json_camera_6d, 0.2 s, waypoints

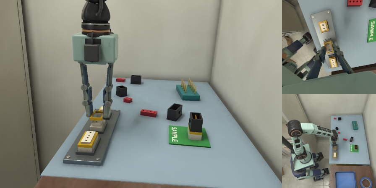R -109 35 616, -4 94 33, 100 5 -3, 29. Base. Camera 301, 4 -95 -32
{"arm": {"position": [-0.109, 0.035, 0.616], "rotation": [0.047, -0.324, 0.945, 0.998, 0.051, -0.032], "gripper": 0.029}, "base": [0.000, 0.000, 0.000]}

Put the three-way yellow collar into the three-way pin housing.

{"arm": {"position": [-0.110, 0.038, 0.616], "rotation": [0.047, -0.324, 0.945, 0.998, 0.050, -0.032], "gripper": 0.000}, "base": [0.000, 0.000, 0.000]}
